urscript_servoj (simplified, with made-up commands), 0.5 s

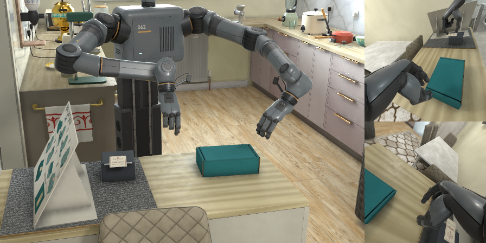R joints 55 59 -73 123 41 -83 98, 524 -117 1066, -15 6 -99, 94 -31 -16, 20, tips 17 19 123, 25 68 124, 6 44 74, -13 40 66. L joints 66 47 -68 52 125 -71 -49, 636 207 1042, -35 -14 -93, -45 89 3, 22, tips 17 -28 123, 25 -65 124, 6 -67 124, -14 -67 121. Torso joints 829. Base. Camera 1988 -835 1686, -84 43 -34, 46 89 0
right: servoj([0.9678, 1.0246, -1.2704, 2.1424, 0.7230, -1.4544, 1.7044])
right: rq_move(202)
right: set_thumb([0.017, 0.019, 0.123])
right: set_index([0.025, 0.068, 0.124])
right: set_middle([0.006, 0.044, 0.074])
right: set_ring([-0.013, 0.040, 0.066])
left: servoj([1.1539, 0.8145, -1.1875, 0.9143, 2.1898, -1.2375, -0.8510])
left: rq_move(198)
left: set_thumb([0.017, -0.028, 0.123])
left: set_index([0.025, -0.065, 0.124])
left: set_middle([0.006, -0.067, 0.124])
left: set_ring([-0.014, -0.067, 0.121])
set_torso([0.829])
set_base([0.000, 0.000, 0.0000])

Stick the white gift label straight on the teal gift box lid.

right: servoj([0.8771, 1.3514, -1.1781, 2.1603, 0.9385, -1.2395, 1.4535])
right: rq_move(200)
right: set_thumb([0.017, 0.021, 0.123])
right: set_index([0.026, 0.072, 0.125])
right: set_middle([0.006, 0.044, 0.076])
right: set_ring([-0.013, 0.040, 0.068])
left: servoj([1.1443, 0.7192, -1.1285, 0.8156, 2.1385, -1.3453, -1.2200])
left: rq_move(194)
left: set_thumb([0.017, -0.027, 0.123])
left: set_index([0.025, -0.066, 0.124])
left: set_middle([0.006, -0.067, 0.125])
left: set_ring([-0.015, -0.067, 0.121])
set_base([0.000, 0.000, 0.0004])
